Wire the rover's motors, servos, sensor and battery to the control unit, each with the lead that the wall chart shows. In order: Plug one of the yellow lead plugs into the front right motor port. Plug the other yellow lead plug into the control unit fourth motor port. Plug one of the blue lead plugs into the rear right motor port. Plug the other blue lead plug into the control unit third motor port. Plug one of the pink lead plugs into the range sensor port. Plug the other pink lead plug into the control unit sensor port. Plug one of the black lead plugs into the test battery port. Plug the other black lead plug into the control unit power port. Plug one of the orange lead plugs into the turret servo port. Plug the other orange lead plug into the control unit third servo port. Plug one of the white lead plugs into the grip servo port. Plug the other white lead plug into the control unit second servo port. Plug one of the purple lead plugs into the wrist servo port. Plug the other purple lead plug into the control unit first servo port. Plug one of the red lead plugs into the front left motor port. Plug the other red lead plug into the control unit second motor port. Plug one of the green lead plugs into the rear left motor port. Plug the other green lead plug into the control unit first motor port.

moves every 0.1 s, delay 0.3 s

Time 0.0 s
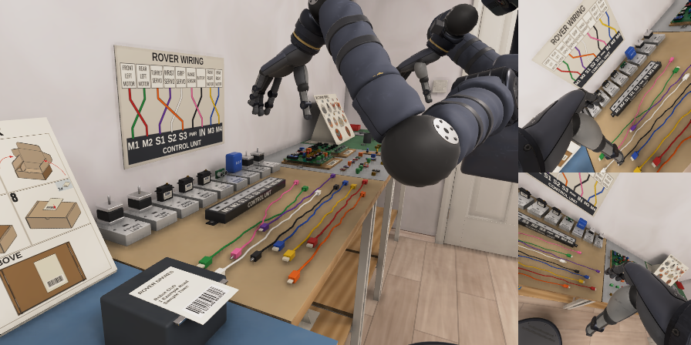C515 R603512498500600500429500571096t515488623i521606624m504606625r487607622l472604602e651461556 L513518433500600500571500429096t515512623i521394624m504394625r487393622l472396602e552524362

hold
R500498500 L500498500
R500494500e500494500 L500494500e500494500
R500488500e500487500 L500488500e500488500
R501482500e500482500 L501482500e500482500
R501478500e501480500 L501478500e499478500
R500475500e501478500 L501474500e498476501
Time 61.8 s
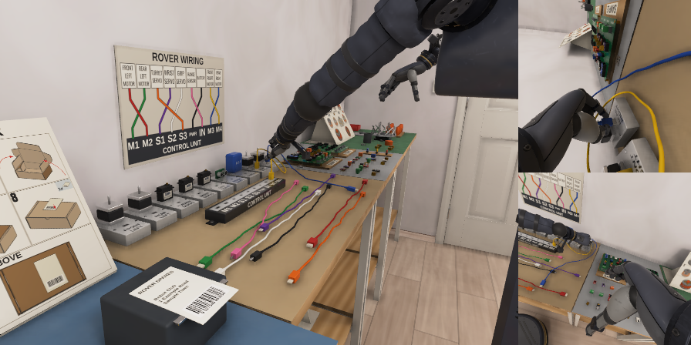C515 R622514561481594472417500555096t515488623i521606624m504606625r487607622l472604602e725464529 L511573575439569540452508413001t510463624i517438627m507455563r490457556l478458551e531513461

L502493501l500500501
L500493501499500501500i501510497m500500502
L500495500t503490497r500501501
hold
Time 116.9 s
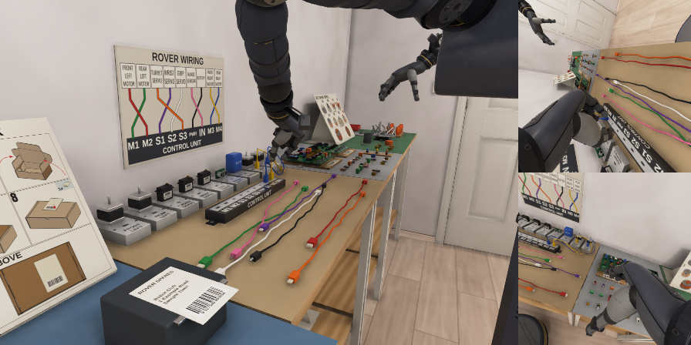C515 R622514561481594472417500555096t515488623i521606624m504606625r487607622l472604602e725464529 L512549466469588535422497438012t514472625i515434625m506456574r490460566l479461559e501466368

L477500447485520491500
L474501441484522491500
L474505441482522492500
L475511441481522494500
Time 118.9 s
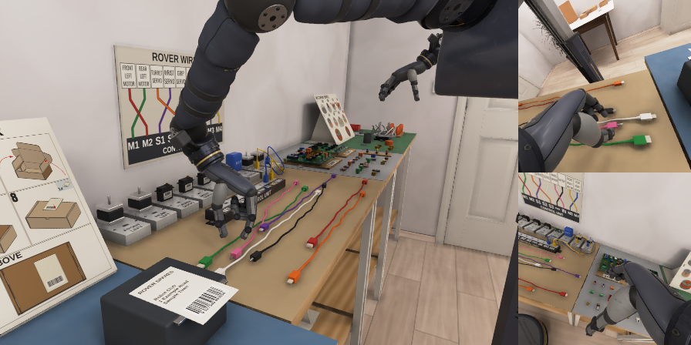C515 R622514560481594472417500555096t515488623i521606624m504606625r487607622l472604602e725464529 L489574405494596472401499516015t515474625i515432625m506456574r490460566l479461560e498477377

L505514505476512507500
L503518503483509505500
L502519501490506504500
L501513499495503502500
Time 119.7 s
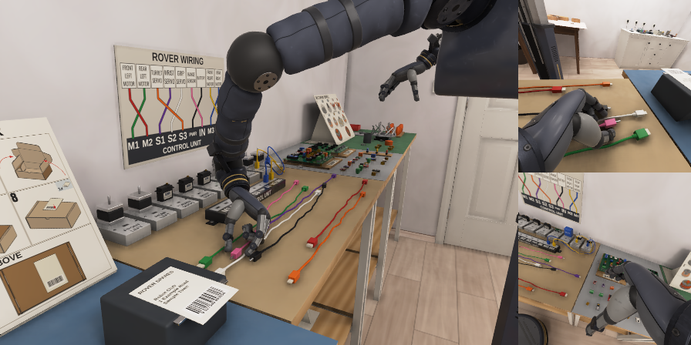C515 R622514561481594472417500555096t515488623i521606624m504606625r487607622l472604602e725464529 L491583407472571436408500540016t516475625i515432625m506456574r490460566l479461560e497495398

hold
Lt500494500i500505500
L500501500
Lt500494500i500505500
Lt499494500i500506500
Lt499494500
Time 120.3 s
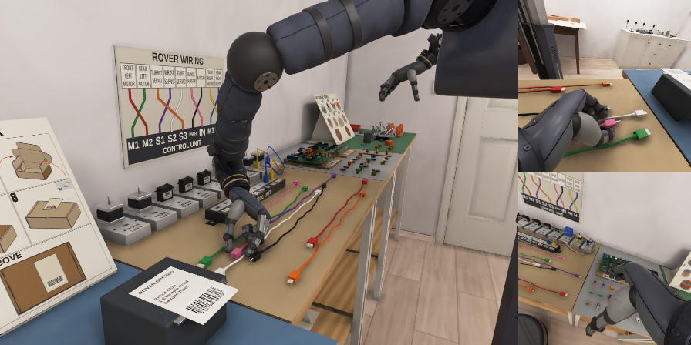C515 R622514561481594472417500555096t515488623i521606624m504606625r487607622l472604602e725464529 L491583407472572436408500540010t516471625i515435626m506456574r490460566l479461560e497495398

Lt499494500i501506500
Lt499498499i501506500
Lt499496499i501503499
Lt499490497i501509497m500500499r500500499l500500499
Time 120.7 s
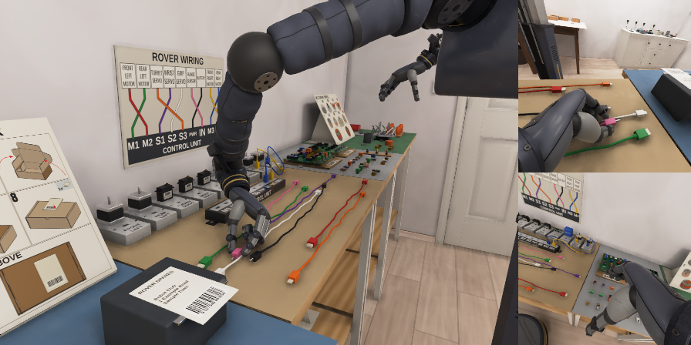C515 R622514561481594472417500555096t515488623i521606624m504606625r487607622l472604602e725464529 L491583407472572436408500540003t516466625i516440626m506456574r490460566l479461560e497495398

Lt500484495i502514495m500500497r500500497l500500497
hold
Lt500484495i502515495m500500497r500500497l501500497
Lt500483494i502516494m500500497r500500497
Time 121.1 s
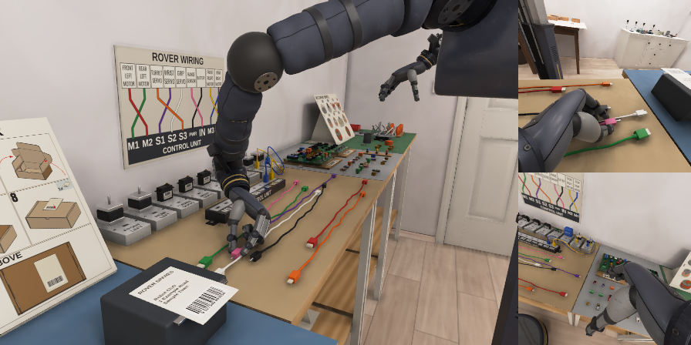C515 R622514561481594472417500555096t515488623i521606624m504606625r487607622l472604602e725464529 L491583407472572436408500540001t516465625i516441626m506456573r490460565l479461559e497495398

Li503517494m500500497r500500497l501499498
Lm500500497r500500497l500500498
Lm500500497l500500498
Lm500500497r500499497l500500498
hold
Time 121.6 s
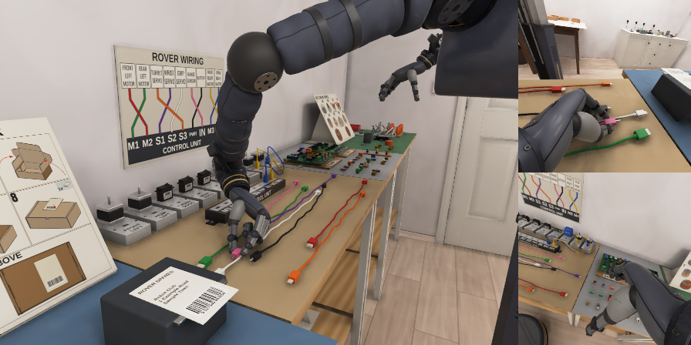C515 R622514561481594472417500555096t515488623i521606624m504606625r487607622l472604602e725464529 L491583407472572436408500540000t516464625i516442626m506456568r490460560l479460554e497495398

L500496500m500500497l500499499
L500491499
L499484499t501485495i503515495m500499498r499499499l500499499
L500476500t501490497i502510497l500499499
L500478501t501491498i501509497r500498500
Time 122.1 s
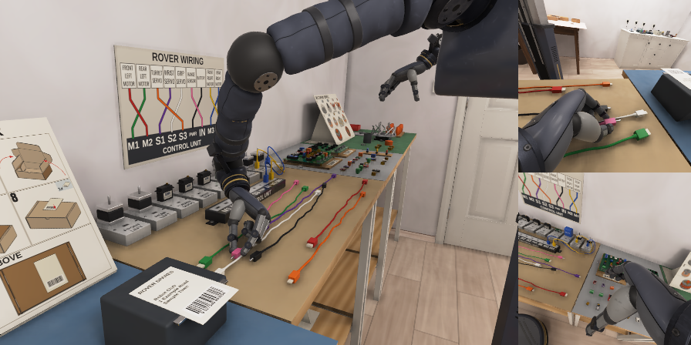C515 R622514561481594472417500555096t515488623i521606624m504606625r487607622l472604602e725464529 L491582407472572436408500540000t515464625i516442626m506456564r490459557l479460552e497494397

L500488500t500491498m500500501l500500501
hold
Lm500501502r500500501
Lt501490497
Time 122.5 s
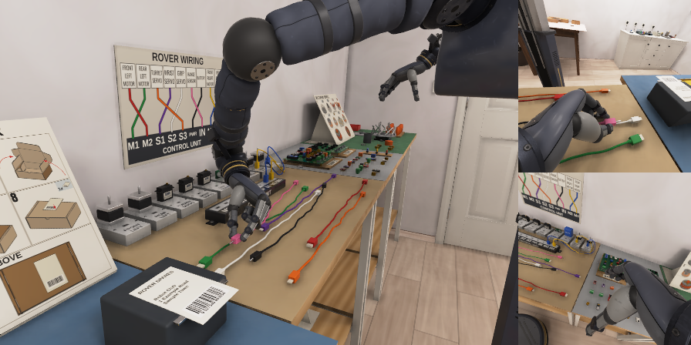C515 R622514561481594472417500555096t515488623i521606624m504606625r487607622l472604602e725464529 L491573407472572436408500540001t515465625i516441626m506455563r490458557l478459551e496490394

L500494500
L500482500
L508474495501497500500
L521472487502491500500
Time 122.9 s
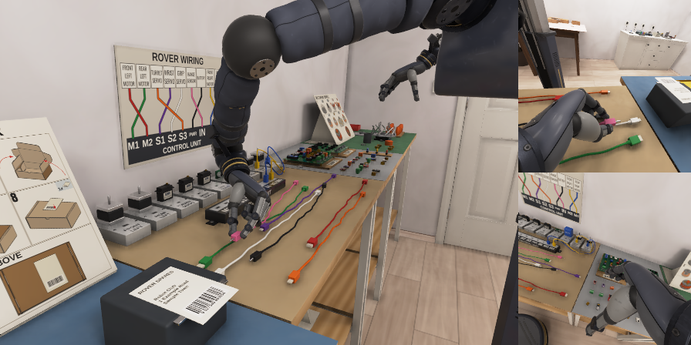C515 R622514561481594472417500555096t515488623i521606624m504606625r487607622l472604602e725464529 L491573407472572436408500540001t515464625i516441626m506456565r490458558l478459552e496490393

L536475478503486500500t501490497i501510497l501500500
L547480471505482500500t501488496i502512496m500500499r500500499
L553485467506479499500t501487496i502513496m500499499l500500499
L555488465506478499500t501486495i502515495m500499498
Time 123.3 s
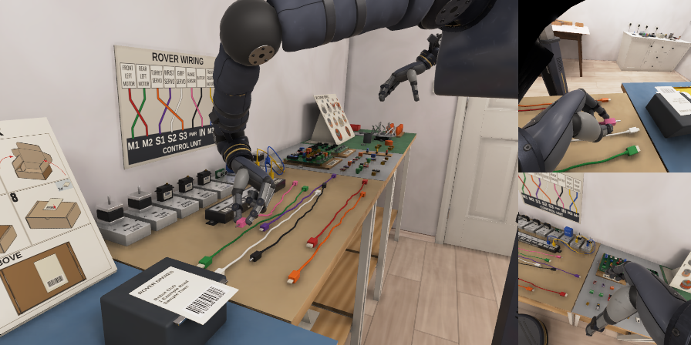C515 R622514561481594472417500555096t515488623i521606624m504606625r487607622l472604602e725464529 L495564404476573436406499535001t515464625i516441626m506456565r490458558l478459552e496484387

L554488463505478499500t501484494i502516494r499499499l500499499
L551486459505479499500t502483494i503517494
L544483454505483499500e529451465
L534479448504487499500r500500499
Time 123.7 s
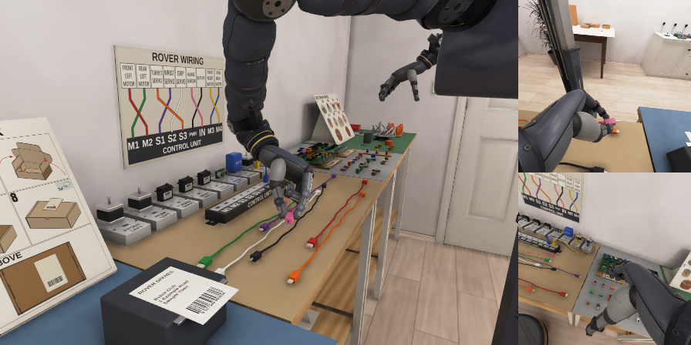C515 R622514561481594472417500555096t515488623i521606624m504606625r487607622l472604602e725464529 L519557389496578438400498504001t515464625i516441626m506455563r490458557l478459552e503465365

L523473445503491499500
L511467442t502485495i502515494
L499467467503498500500t501486495i501514495
L488471510507496502500t501490497i501510497
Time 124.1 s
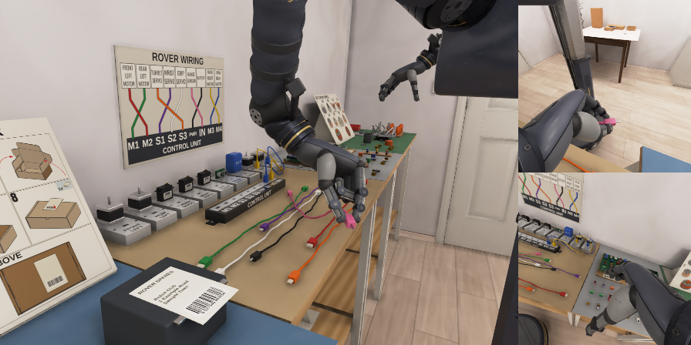C515 R622514561481594472417500555096t515488623i521606624m504606625r487607622l472604602e725464529 L535550372509582443401499483001t515464625i517441626m506455563r490457556l478458551e512449355

L481478544511494504500t501489497i501511497e516496490
L478484557514493504500t501487496i502513496
L477488561515493504500t502486496i503515495
L477491562515492505500t502484495i503516494
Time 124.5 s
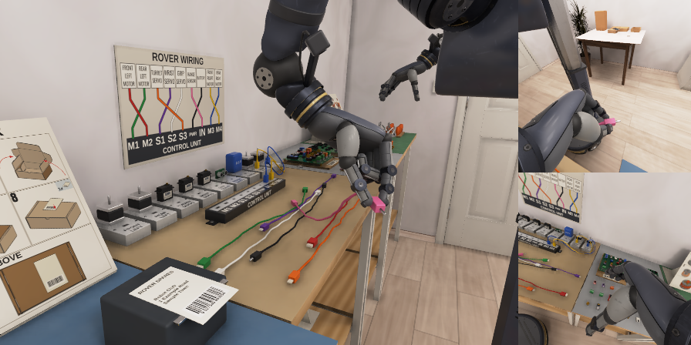C515 R623514561481594472417500555096t515488623i521606624m504606625r487607622l472604602e725464529 L535536363511586451403499476001t514464625i516441626m506455563r490457556l478458551e528432347

L477492562515492506500t502483494i503517493
L477494562515492506500
L477495563515493506500i502517494
L477496564515493507500
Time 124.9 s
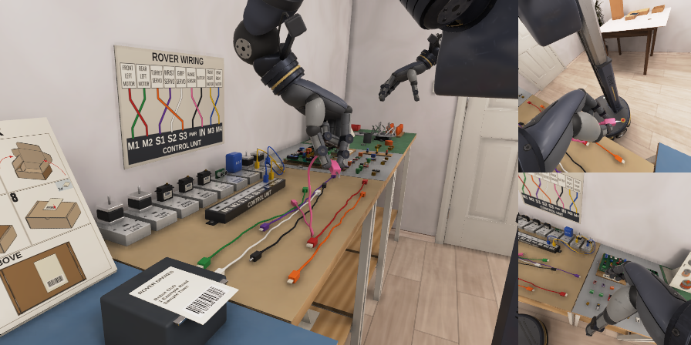C515 R622514561481594472417500555096t515488623i521606624m504606625r487607622l472604602e725464529 L526531389509595471406498465001t514464625i516441626m506455563r490457556l478458551e526438346

L478497564515492508500
L478498563515492508500
L478499563514492508500
L478500564514492509500
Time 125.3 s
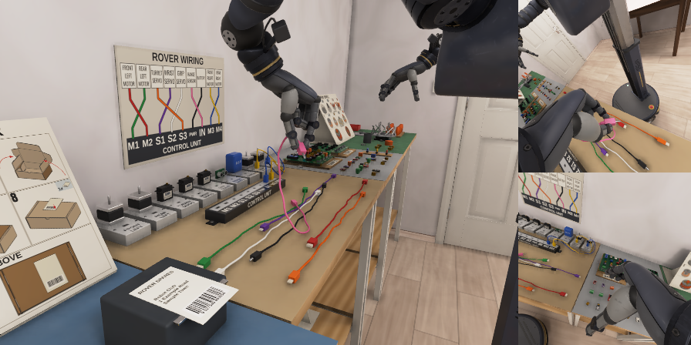C515 R622514561481594472417500555096t515488623i521606624m504606625r487607622l472604602e725464529 L517529413503599490410498457000t514463625i516441626m507455563r490457556l478458551e521444348

L479501564515492509500
L479502564515492509500
L479502564515492509500
L479503565515492509500
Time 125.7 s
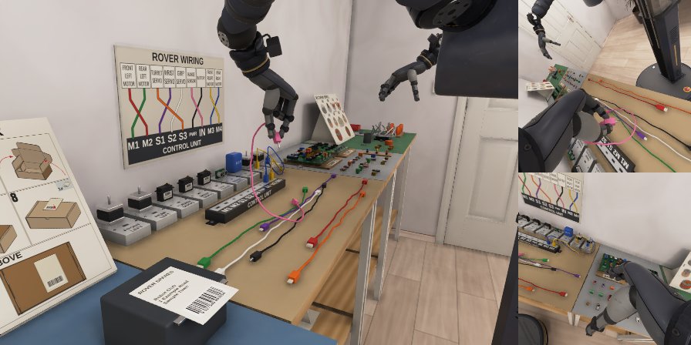C515 R622514561481594472417500555096t515488623i521606624m504606625r487607622l472604602e725464529 L506529443489599511417497445000t514463625i516441626m507455563r490457556l478458551e509455357

L479504565514492509500
L480506564514492509500
L480507564515492510500e484524538
L480508564515492510500
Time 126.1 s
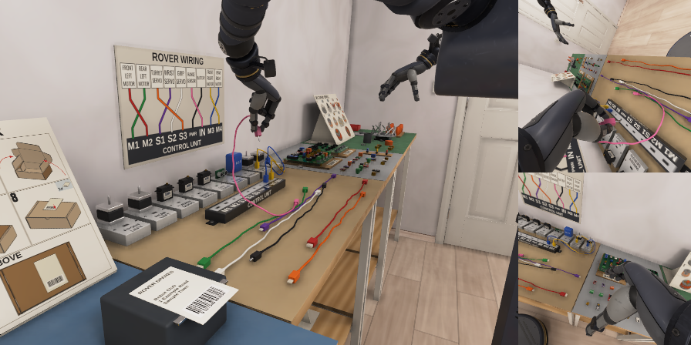C515 R622514561481594472417500555096t515488623i521606624m504606625r487607622l472604602e725464529 L498530466477593527423499437000t514463625i516441626m507455563r490457556l478458551e502463366

L480512564514492510500
L482520562514492509500
L485532554512493508500
L489546541509495506500
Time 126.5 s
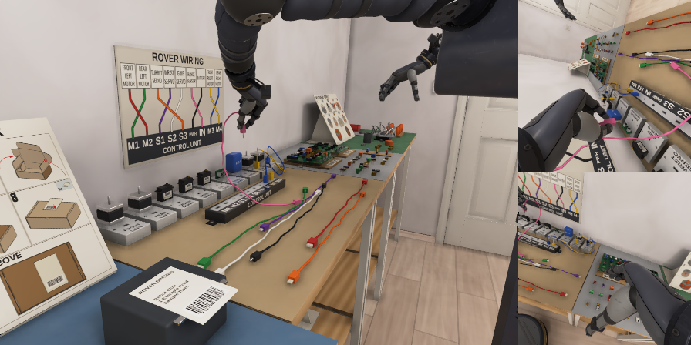C515 R622514561481594472417500555096t515488623i521606624m504606625r487607622l472604602e725464529 L488532493461583541430502428000t514463625i516441626m507455563r490457556l478458551e495473381

L493553526506497504500
L498553512
L501546503
L501535501
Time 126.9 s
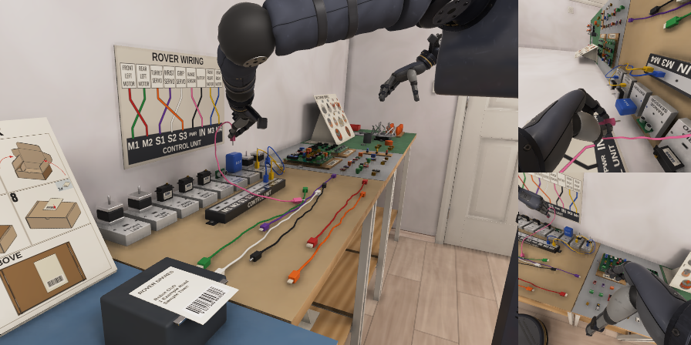C515 R622514561481594472417500555096t515488623i521606624m504606625r487607622l472604602e725464529 L481545515448571548437507422000t514463625i516441626m507455563r490457556l478458551e494487399

L501524501501500500500t501488496i502513496
L501513501t501492497i502509497
L500506500m500500501r500500501l501501501
hold
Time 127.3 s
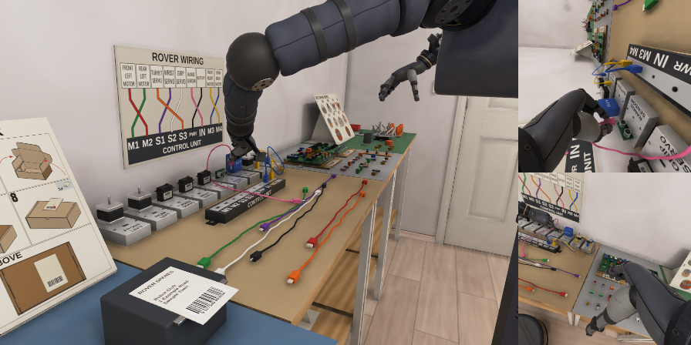C515 R622514561481594472417500555096t515488623i521606624m504606625r487607622l472604602e725464529 L480564518446569549438508422000t514463625i516441626m507455563r490457556l478458551e496495406

L501501500m500501502r500501501
hold
hold
hold
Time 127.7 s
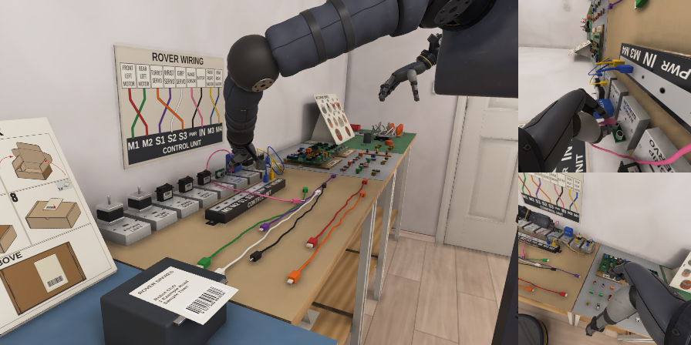C515 R622514561481594472417500555096t515488623i521606624m504606625r487607622l472604602e725464529 L480568518446568550438508422001t514464624i517441626m507455564r490457557l479459552e497495408

L501504499504500498500
L501507498508500496500
L500506498506500496500
L500505499t501490498l500500501
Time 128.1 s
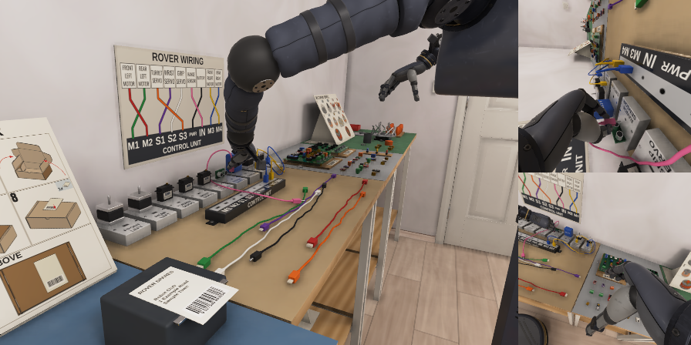C515 R622514561481594472417500555096t515488623i521606624m504606625r487607622l472604602e725464529 L480568518447568550438509422001t514464624i517441626m507456565r490458557l479459552e497496408

L500504500501500499500r500500501
L500504499
L499504499501500499500
L499503499502500499500
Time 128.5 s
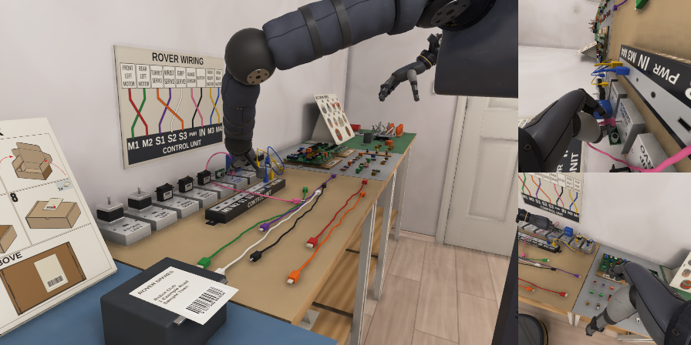C515 R622514561481594472417500555096t515488623i521606624m504606625r487607622l472604602e725464529 L480571518450567555439517423001t514464625i517441626m507456565r490458557l478459552e495492411

hold
hold
Lt503491497
hold
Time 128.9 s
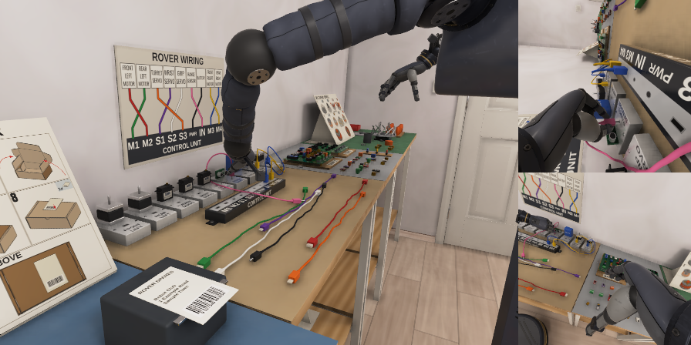C515 R622514561481594472417500555096t515488623i521606624m504606625r487607622l472604602e725464529 L480572517451566556439520423000t513464625i517441626m507456565r490458558l478459553e496493412

hold
hold
L500502500500499500500t503486496i501513496
L499504500t503481493i502519493r500500499
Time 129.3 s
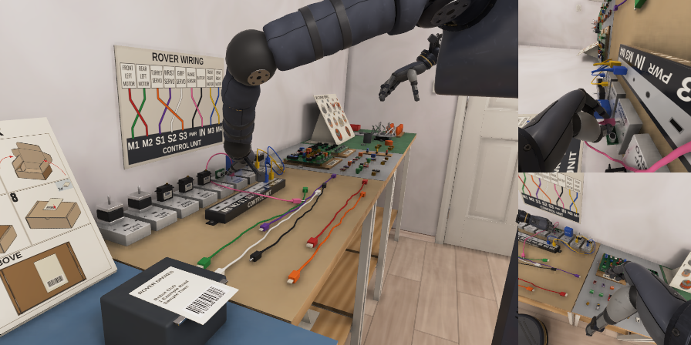C515 R622514561481594472417500555096t515488623i521606624m504606625r487607622l472604602e725464529 L480572517450566556439520423000t514464625i517441626m507456565r490458558l478459553e496493412

L499505499499499500500t504479492i503521492m500499499l500500499
L499506499499499500500t505476490i505525489r500499498
L500507499499498500500t505473488i505529487m500499499l500499499
L499508500t506470486i506532484m500500499
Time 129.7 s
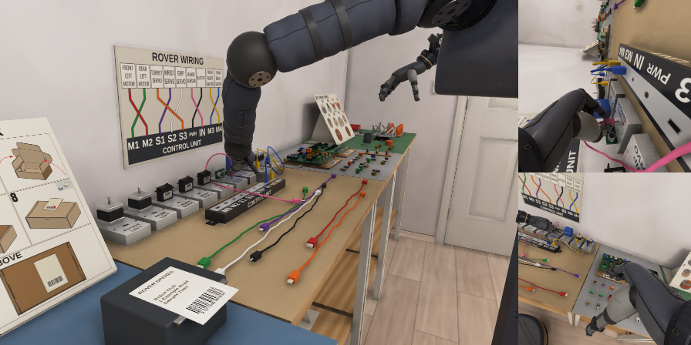C515 R623514561481594472417500555096t515488623i521606624m504606625r487607622l472604602e725464529 L480572517450566556440520423000t514463624i515440626m507456565r490458558l478459553e496494412

L499507499499499500500t506467484i507535482
L498508498499498500500t508465482i507538479l501500499
L498509498
L498510498i507537480
